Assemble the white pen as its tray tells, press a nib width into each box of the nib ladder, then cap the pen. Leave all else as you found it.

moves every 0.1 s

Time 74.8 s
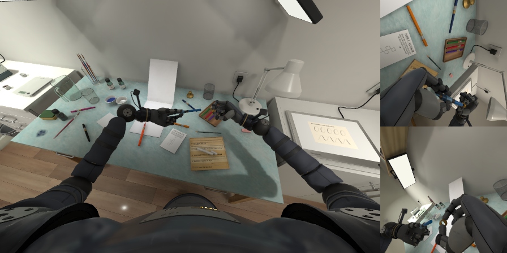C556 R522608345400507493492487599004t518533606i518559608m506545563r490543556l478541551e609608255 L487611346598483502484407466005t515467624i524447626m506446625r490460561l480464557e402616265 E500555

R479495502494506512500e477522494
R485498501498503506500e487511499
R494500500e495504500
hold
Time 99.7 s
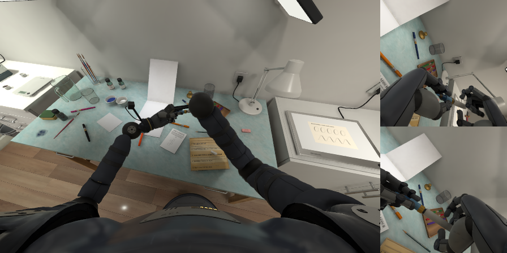C556 R508609347514598517496483598015t517525607i517568608m507543574r490541563l478539557e555618282 L487611347598481503493451413005t515467624i524447626m506446625r490460561l480464557e409624250 E500555

Rr500500502l500500502
R500498500r500500502
R501490498499500501500
R504483497498501504500l501500501
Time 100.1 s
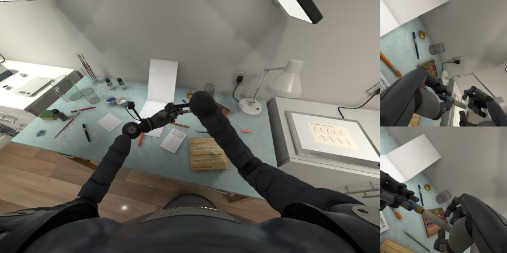C556 R508607346513598516496484599016t517525607i517568608m507543574r490541566l478539559e554617283 L487611346598481503493451413005t515467624i524447626m506446625r490460561l480464557e409624250 E500555

R514483498497503510500e504497505
R524487500494504515500e518497504
R530490501493505517500e527495504
R530490501493505517500e531495503
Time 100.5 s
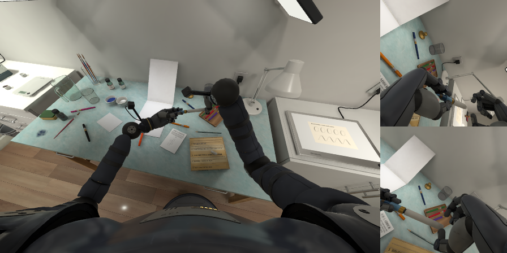C556 R516602346495599509504491599016t517525607i517568608m507543574r490541566l479539560e560616284 L487611347598481503493451413005t515467624i524447626m506446625r490460561l480464557e409624250 E500555

R529491500493505517500e532495501
R526491500493505516500e530495500
R517494500496503511500e519496499 L500499499
hold
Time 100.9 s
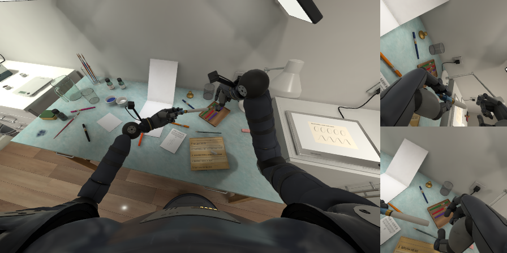C556 R526598346473596502511501599016t517525607i517568608m507543574r490541566l479539560e572614284 L487611346598481503493451413005t515467624i524447626m506446625r490460561l480464557e408624250 E500555

L500500500
hold
hold
hold
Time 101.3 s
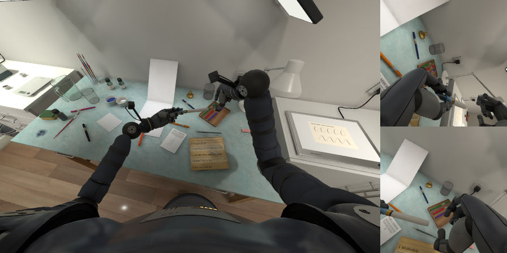C556 R526598346473596502511501599016t517525607i517568608m507543574r490541566l479539560e572614284 L487611346598481503493451413005t515467624i524447626m506446625r490460561l480464557e409624250 E500555

Rt500500501i500501502m500500501
Rt501495508i500509510m499501511
Rt500481516i501523517m498514535
Rt500470515i503532513m499537546
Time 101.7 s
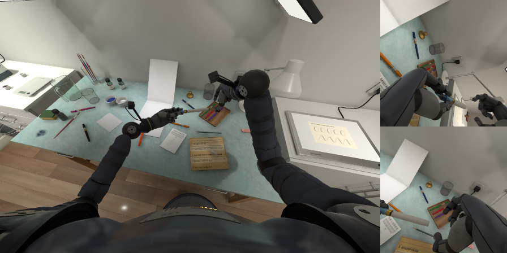C556 R526598346473596502511501599039t518513620i517586623m505549599r490541566l479539560e572614284 L487611346598481503493451413005t515467624i524447626m506446625r490460561l480464557e409624250 E500555

Rt501470507i505523505m501557536
Rt499482501i506510500m502547516
Rt498492499i504505499m501528503
Rt497497499
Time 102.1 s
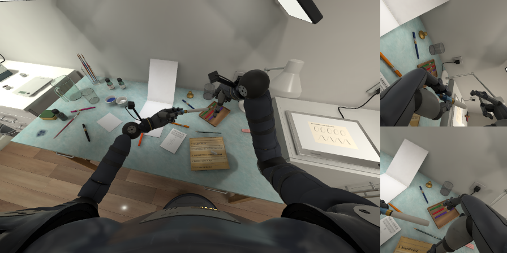C556 R526598346473596502511501599096t516489623i524605625m506604626r490541566l479539560e572614284 L487611346598481503493451413005t515467624i524447626m506446625r490460561l480464557e409624250 E500555

hold
hold
B500500504
B500500516
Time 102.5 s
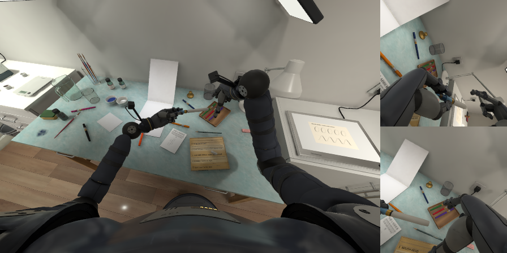C556 R526598346473596502511501599096t515488623i524606624m506606626r490541566l479539560e572614284 L487611346598481503493451413005t515467624i524447626m506446625r490460561l480464557e409624250 E500555

B500500534
R498500500 L498500500 B500500551
B500500562
R497499500 L497500499 B500500566
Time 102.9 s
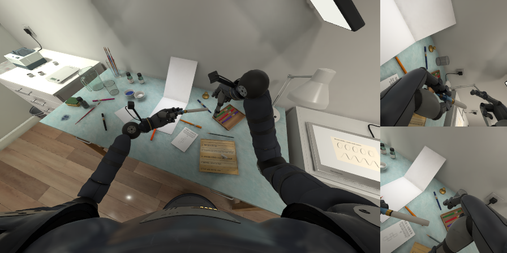C556 R526598346473596502511501599096t515488623i524606624m506606626r490541566l479539560e574614282 L486611346598481503493451413005t515467624i524447626m506446625r490460561l480464557e409624252 E500555

B500500566
B500500560
B500500549
R501500499 L502500500 B501500533
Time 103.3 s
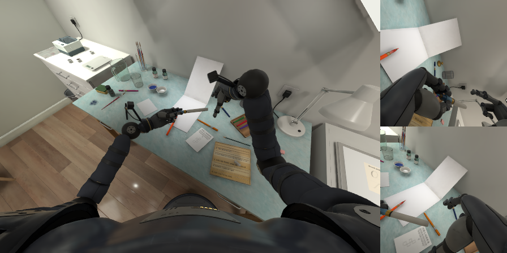C556 R525598346473596502511501599096t515488623i524606624m506606626r490541566l479539560e573614284 L486611346598481503493451413005t515467624i524447626m506446625r490460561l480464557e409624251 E500555

R502500499 B501500515
R503501500 L503499501
hold
hold
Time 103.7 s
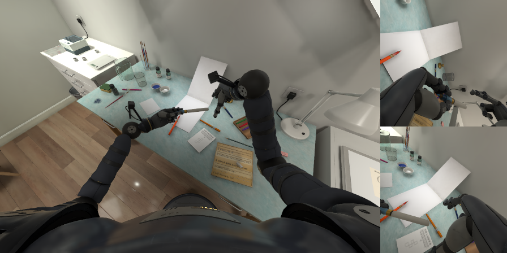C556 R526598346473596502511501599096t515488623i524606624m506606626r490541566l479539560e571614284 L487611346598481503493451413005t515467624i524447626m506446625r490460561l480464557e408624250 E500555

L499500499
hold
hold
hold
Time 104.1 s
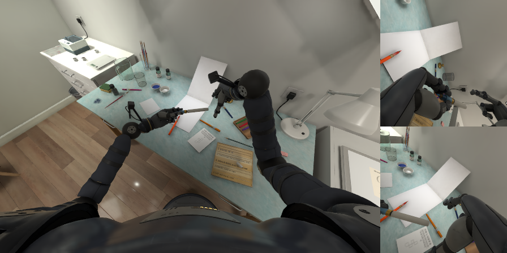C556 R526598346473596502511501599096t515488623i524606624m506606626r490541566l479539560e572614284 L487611346598481503493451413005t515467624i524447626m506446625r490460561l480464557e409624250 E500555

hold
hold
hold
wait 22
R502499506496503510500t500508502i500497501m500497500e499501499 L500494506499500501500
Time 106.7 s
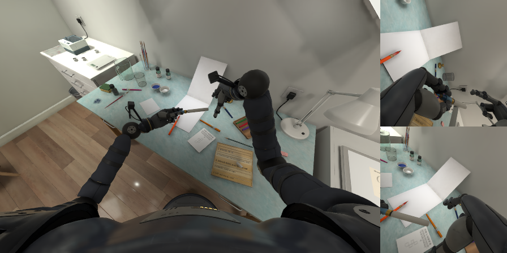C556 R526598346472596502512502599096t515488623i524606624m506606626r490541566l479539560e572614284 L487611347598481503493450413005t515467624i524447626m506446625r490460561l480464557e409624250 E500555

R503498513492506520500t500517501i500488501m500489499e502500499 L500489512497500503500
R504498517490507524500t500516501e503500499 L500487516496500504500
R504497517490507524500t500512500i500489500m500489500e505499499 L500488516497500503500
R503497515490507525500t500513500i500490500m500488500e500502498 L500487515497500503500
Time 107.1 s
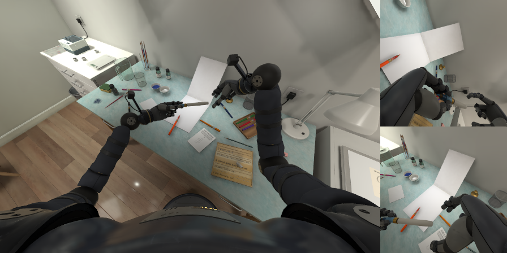C556 R526597352440580493518522596071t515506624i524591626m506593625r490541566l479539560e573614284 L487606353599486503495446416005t515467624i524447626m506446625r490460561l480464557e407621257 E500555

R503498514491507524500t500507500i500489500m500488500e500503496 L500487514497500504500
R503499514491507524500t500507500i500489500m500488500e501503496 L499487514497500504500
R503499515490507524500i500501500m501500500e504502495 L499487514496500503500
R503499515490507524500t501510499i500499500m500499500r500500499l500500499e503503495 L500487515496500503500
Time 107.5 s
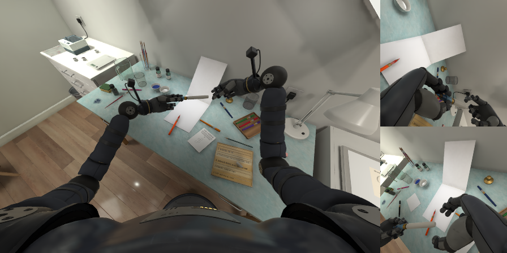C556 R526595358417556491516539591052t515514624i524581626m506581625r490541566l479539560e573615282 L487601359600491504498442419005t515467624i524447626m506446625r490460561l480464557e407618266 E500555

R502499515490508524500t500499500i500499500m500499500r500499500l500499500e497504495 L500487515497500503500
R501499514490508524500t500503500i500494500m500494500r500500499l500500499e498505494 L500487514497500503500
R501499513491507524500t500497500i500498500m500497500r500500501l500500501e498505494 L500487514497500504500
R501500513491507524500t500503500i500499500e500505493 L500487515496501504500
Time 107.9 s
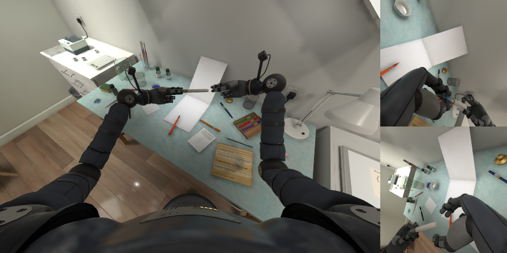C556 R526593365402517496507558581047t515517624i524579626m506579625r490540566l479539559e573616280 L487595366600497504501438422005t515467624i524447626m506446625r490460561l480464557e407614275 E500555

R501500513491507522500t500498500i500499500m500499500e497504494 L500487514497500503500
R501500508494504514500e497503497 L500492508498500502500
Rt500498500
R499499500
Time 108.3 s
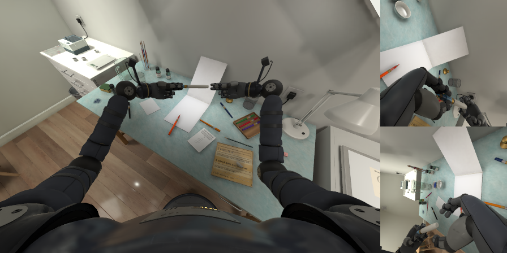C556 R526592368400500500500564577047t515516624i524578626m506578625r490541566l479539560e572618279 L487592369600500503502435424005t515467624i524447626m506446625r490460561l480464557e408610281 E500555

hold
L500500500
Re517496497
Re534491495
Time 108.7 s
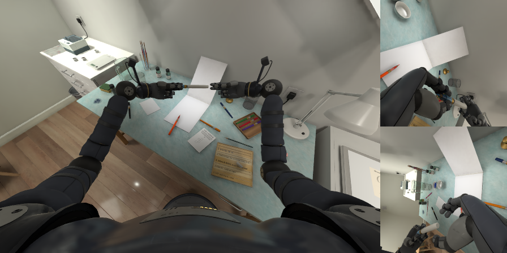C556 R526592368400500500500564577047t515516624i524578626m506578625r490541566l479539560e575617278 L487593369600500504502436424005t515467624i524447626m506446625r490460561l480464557e408610281 E500555

Re541487495
Re540484496
Re539481498
Re537478499
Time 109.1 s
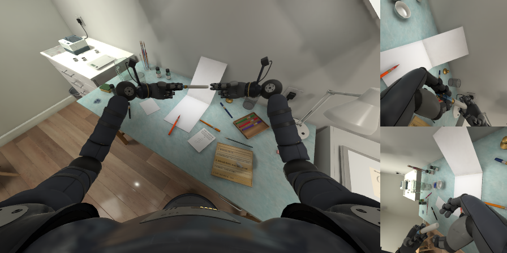C556 R526592368400500500500564577047t515516624i524578626m506578625r490541566l479539560e592610277 L487593369600500503502436424005t515467624i524447626m506446625r490460561l480464557e408610281 E500555

Re534476500
Re530474501
Re528473501
Re525472502 L500500500
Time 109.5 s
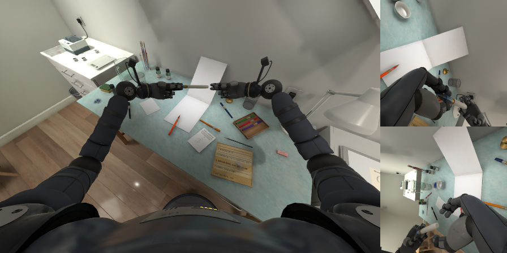C556 R526592368400500500500564577047t515516624i524578626m506578625r490541566l479539560e605599277 L487593369600500503502436424005t515467624i524447626m506446625r490460561l480464557e408610281 E500555

Re520476502
hold
hold
hold
